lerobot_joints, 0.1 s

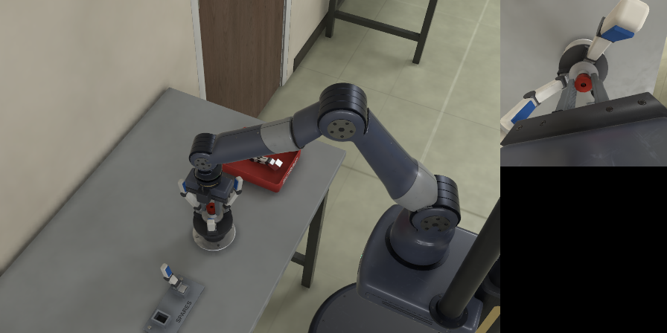R joints -19 47 67 0 65 -77, 571 177 125, 0 0 -100, -100 -10 0, 28. Torso joints 542. Camera 91 885 1315, 29 -57 -77, -89 -46 0
{"j1.pos": -18.9, "j2.pos": 47.2, "j3.pos": 67.4, "j4.pos": 0.1, "j5.pos": 65.4, "j6.pos": -76.8, "grip.pos": 26, "t1.pos": 542.4}

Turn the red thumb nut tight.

{"j1.pos": -18.8, "j2.pos": 47.1, "j3.pos": 67.6, "j4.pos": 0.2, "j5.pos": 65.3, "j6.pos": -50.5, "grip.pos": 0, "t1.pos": 542.4}
